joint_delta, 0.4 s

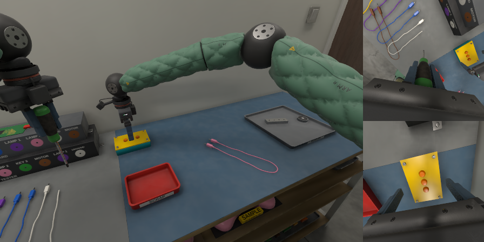R joints 116 4 -126 67 -51 73 -34, 922 93 82, -1 0 -100, 99 -15 -1, 110. L joints 117 52 -96 98 108 -102 81, 762 315 265, 0 0 -100, 55 -84 0, 29. Torso joints 455. Base. Camera 268 210 487, 74 -44 -51, -53 -85 -4

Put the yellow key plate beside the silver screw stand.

R500502500502499499500500 L500499501499500499500481 B500500500
